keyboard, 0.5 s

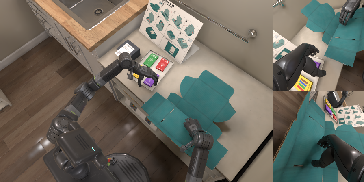R 208 1175 331, 23 97 7, -44 4 90, 65, tips 15 7 124, 21 87 125, 4 87 126, -13 87 122, -28 89 109. L -27 1116 609, 3 97 -22, -100 2 -8, 75, tips 15 -2 125, 21 -91 125, 4 -92 125, -13 -92 122, -27 -93 108. Base. Camera 1979, -8 89 45, 100 9 0

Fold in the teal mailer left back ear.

R> f15 s1 L> d68 f14 s20 k6 q9 x1
